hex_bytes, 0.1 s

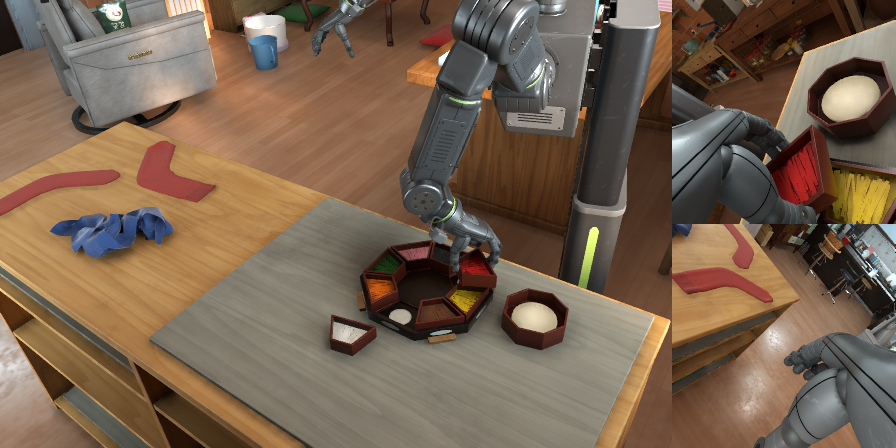R -54 546 1476, 0 100 0, -93 0 36, 81, tips 13 -10 103, 18 89 104, 3 90 105, -11 90 102, -24 88 86. L 193 733 839, 0 100 -1, -99 0 -16, 52, tips 12 -7 104, 20 -72 105, 6 -71 105, -8 -35 47, -18 -34 43. Base. Camera 1681, -5 59 80, 100 9 0

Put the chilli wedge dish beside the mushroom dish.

8008008008008008000008008008008008008008008008008008008008008008007C380080D8028038098A3800800800800800800800800800800800800800800800800800800
